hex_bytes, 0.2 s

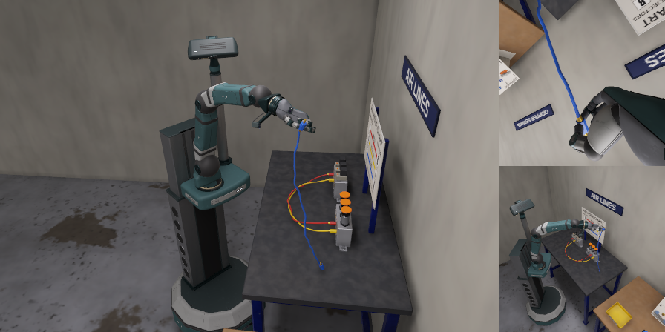R 134 518 1027, 10 -17 -98, 92 39 3, 5, tips 18 32 107, 18 59 108, 6 45 63. Base. Camera 1190, -3 53 85, 100 5 0

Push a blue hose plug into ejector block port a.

82669C7758328477C4FFF8088347E78127DA7E3800800800800800800
